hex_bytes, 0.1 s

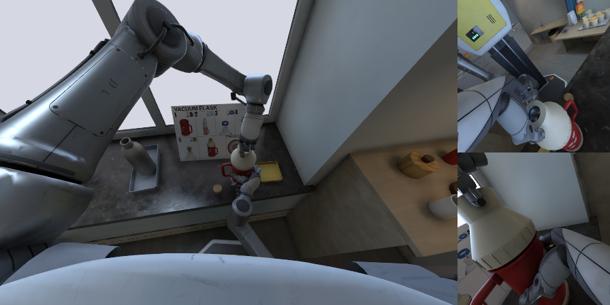R 68 670 384, -35 44 83, 92 1 38, 94, tips 9 -6 133, 26 105 136, 7 104 136, -10 102 132. L 63 512 388, 1 100 0, 22 -1 98, 35, tips 13 -14 134, 16 -83 135, 7 -48 68, -11 -46 61. Base. Head 3 54. Camera 770, 0 81 58, 100 0 0

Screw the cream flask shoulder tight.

7FF8047FE8008008003B78008008008008008008008008008008008008008047FB8027FA8C6CF380D800800800800800800800800800800800800800800800800
